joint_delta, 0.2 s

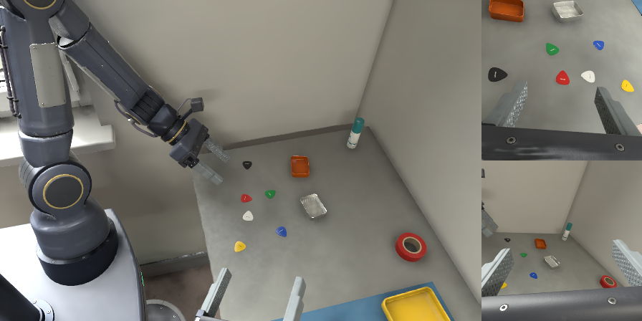R joints 18 0 0 140 90 63 7, 378 -109 253, 56 83 -7, 77 -49 41, 110. L joints 23 9 -11 138 87 33 43, 391 249 81, 65 -42 -63, -39 -90 20, 75. Torso joints 445. Camera 289 -330 810, 16 62 -77, 97 -23 1

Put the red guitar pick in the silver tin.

L458492525507560408568484
